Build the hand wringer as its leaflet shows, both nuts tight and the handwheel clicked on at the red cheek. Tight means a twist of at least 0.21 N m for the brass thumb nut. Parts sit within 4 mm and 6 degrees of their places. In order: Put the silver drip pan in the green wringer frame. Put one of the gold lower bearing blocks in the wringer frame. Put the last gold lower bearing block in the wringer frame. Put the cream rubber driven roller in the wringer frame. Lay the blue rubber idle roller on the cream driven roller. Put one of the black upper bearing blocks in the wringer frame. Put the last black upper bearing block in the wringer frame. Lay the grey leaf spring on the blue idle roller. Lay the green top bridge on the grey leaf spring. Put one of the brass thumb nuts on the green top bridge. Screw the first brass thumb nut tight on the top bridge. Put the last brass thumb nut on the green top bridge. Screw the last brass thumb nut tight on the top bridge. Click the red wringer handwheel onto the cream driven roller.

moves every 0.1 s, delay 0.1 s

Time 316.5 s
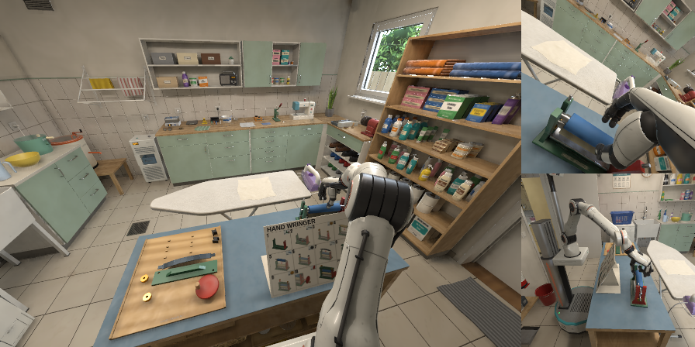C532 R586663435500600500488500599048t521532677i534601678m509602678r486558593l470556584e554560316

R500499499
R500497499t500503500i500496500m500496500
R498489498t500505500i500493500m500494500
R494480498500499500500t500505500m500494500
R485476497500493500500t500505500i500495500m500495500
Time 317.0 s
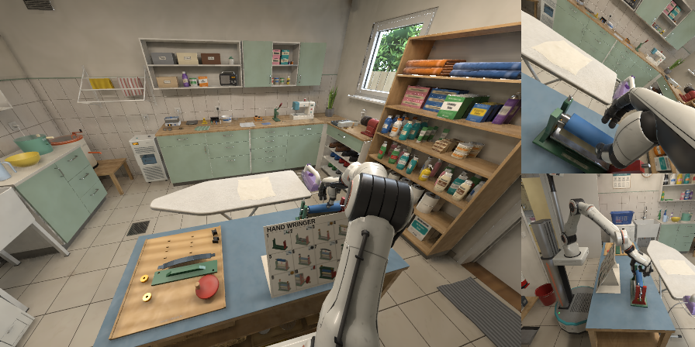C532 R586661435499600500488500599042t522534677i534598678m509598678r486557593l470556585e553560315

R475477496500486500500t500504500
R462479496500480500500t500505499i499495499m499496499l500500499
R451481494500476500500t500501500i500499500m500499500l501500500
R444485493499476500500t500501500
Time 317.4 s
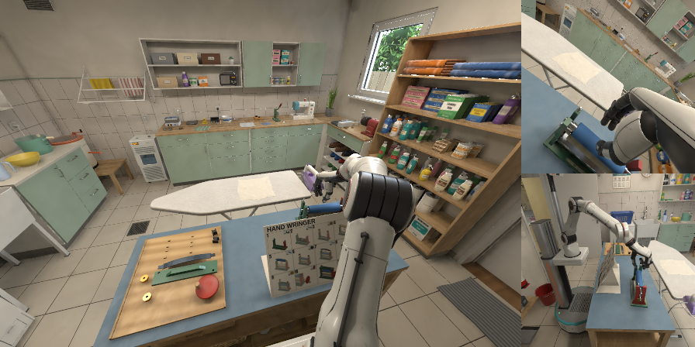C532 R576652434500600500470500595031t522540677i534592678m509593678r486557593l470556585e550557313

R440489493499477501500i500502500m500501500
R438493493499478501500
R438495493500479501500
R439497492500480501500
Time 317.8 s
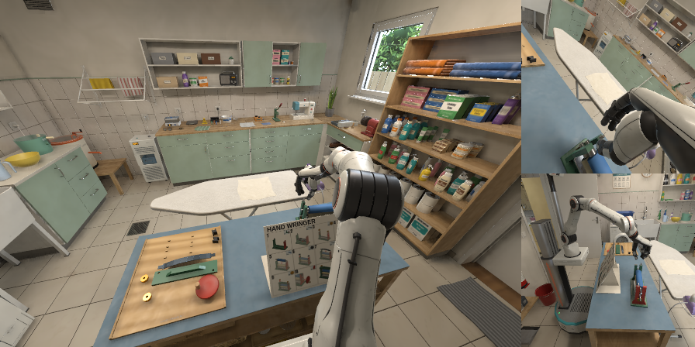C532 R551647431501600500439501579030t522541677i534592678m509593678r486557593l470556585e544555313

R438499492499480502500
R438502493499481502500
R438504493499481501500
R439504492500482501500
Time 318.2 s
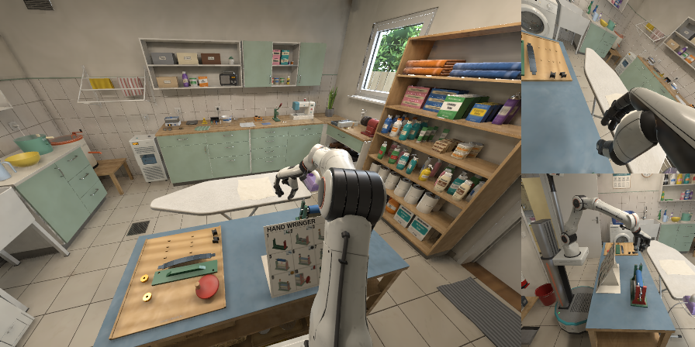C532 R525647428501600500419501558031t522541677i534593678m509593678r486557593l470556585e537555315

R439505492500482501500
R439508492499482501500
R440510493499482501500
R440511493500481502500
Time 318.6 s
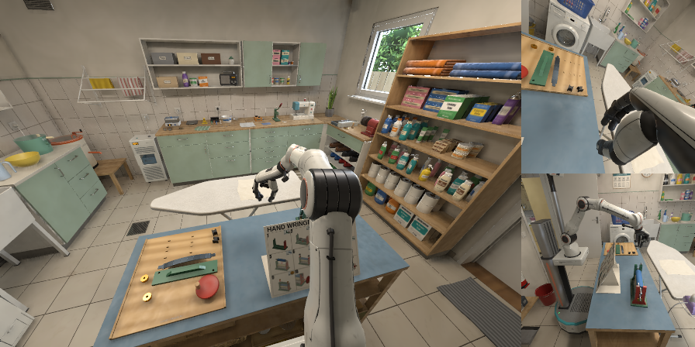C532 R499649425501600500406501534031t522541677i534593678m509593678r486557593l470556585e530558319

R441512493500481502500
R442514493500482501500
R441517493500481501500
R443519493500480501500
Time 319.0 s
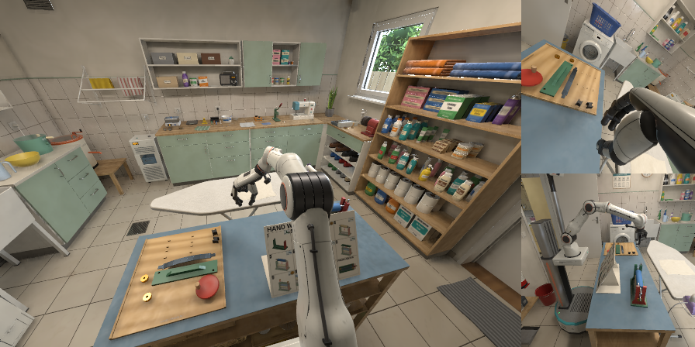C532 R473655422501600500400501506031t522541677i534593678m509593678r486557593l470556585e520565327

R444522493500480501500
R448525494500480501500
R452528494500479501500
R460529495500480501500
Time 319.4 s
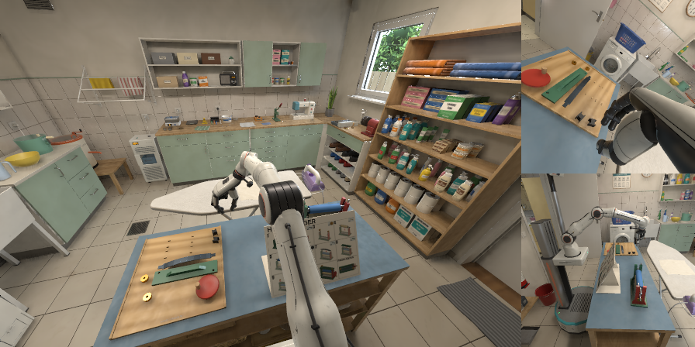C532 R449665420501600500403501476031t522541677i534593678m509593678r486557593l470556585e508579336

R468527496500482501500
R479525497500488501500
R487524497500493501500
R494520499
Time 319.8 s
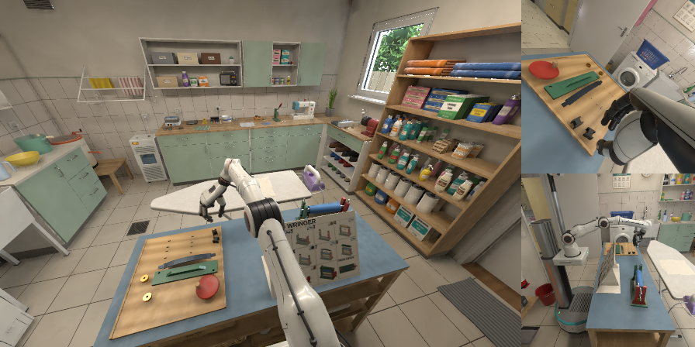C532 R434677418501600499413501451030t522541677i534593678m509593678r486557593l470556585e498601344

R498515499
R501508499
hold
hold
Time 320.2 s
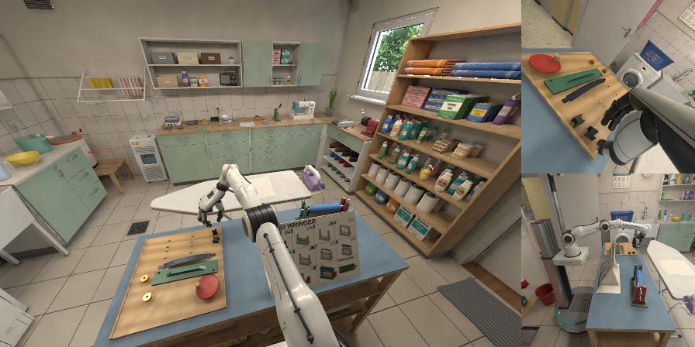C532 R432684418501600499414500449030t522541677i534593678m509593678r486557593l470556585e497606345

hold
hold
hold
R502499500
R503499500
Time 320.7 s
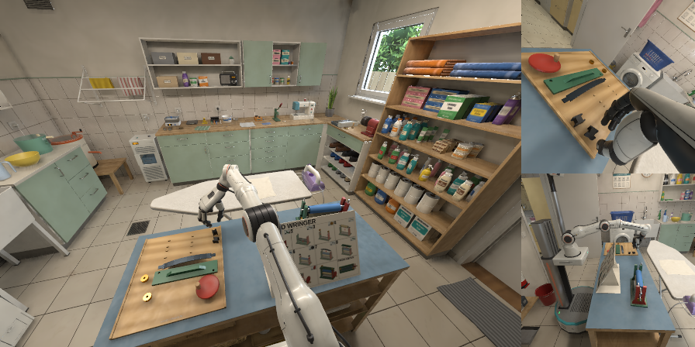C532 R432684418501600500414500449030t522541677i534593678m509593678r486557593l470556585e497606345

R503499499
hold
hold
hold
R501504494501501500500
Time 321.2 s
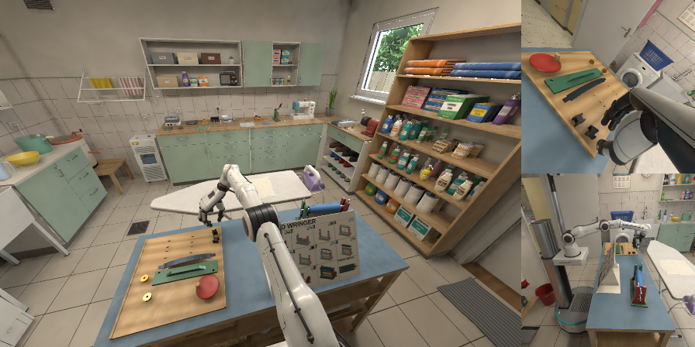C532 R433684418501600500414500449030t522541677i534593678m509593678r486557593l470556585e497606345

R501509489501502500500
R500513487500503501500
R500517489500503501500
R501519493
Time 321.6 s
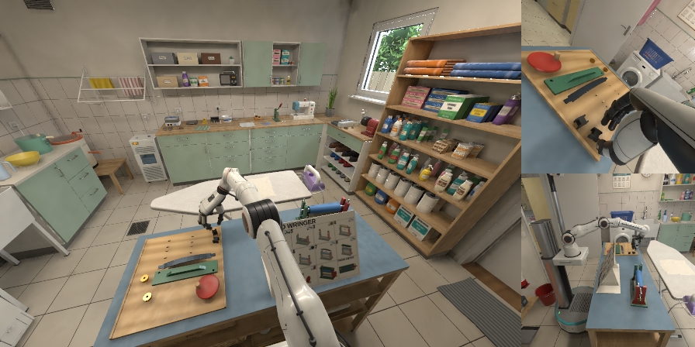C532 R433688415500600500413500452030t522541677i534593678m509593678r486557593l470556585e497599343

R501516497
R501513499
R501510499
hold
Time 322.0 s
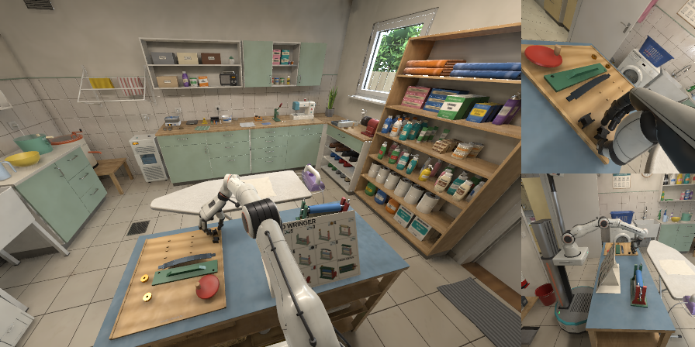C532 R432696413500600500412500453030t522541677i534593678m509593678r486557593l470556585e497599343

R502500499
hold
R501499499
hold
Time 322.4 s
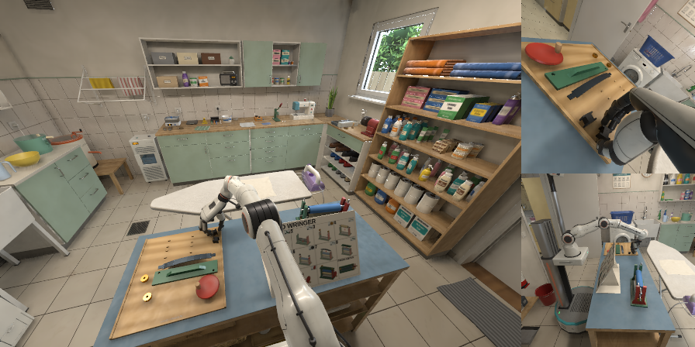C532 R433697413500600500412500453030t522541677i534593678m509593678r486557593l470556585e497600343

hold
Rt500505500i500495500m500495500
hold
Ri500495500m500495500
Rt499504500i500495500m500495500
Rt500501500i500499500m500499500
